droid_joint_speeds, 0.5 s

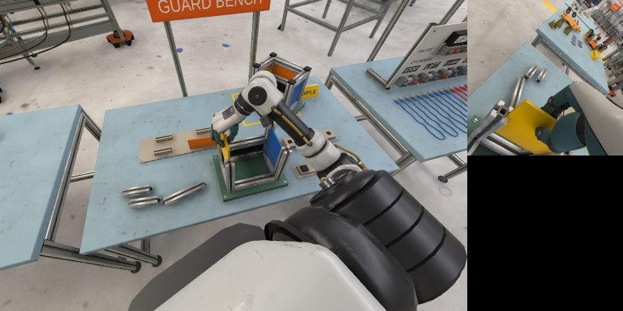R joints 10 43 123 78 -91 -37, 398 -251 268, 4 4 -100, 34 94 5, 1, tips 15 38 124, 23 54 125, 6 54 125, -10 43 57, -21 39 54. Torso joints 455. Base. Head -35 55. Camera 50 -47 766, 47 -33 -82, -57 -82 0

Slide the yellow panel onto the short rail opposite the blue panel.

[-0.13, -0.24, -0.18, -0.26, 0.02, -0.28, 1.00, 0.000, 0.000, 0.000, 0.000, 0.000, 0.000, 0.000, 0.000, 0.000, 0.000, 0.000, 0.000, 0.000, 0.000, 0.000, 0.000, 0.000, 0.000, 0.000, 0.00, 0.00]
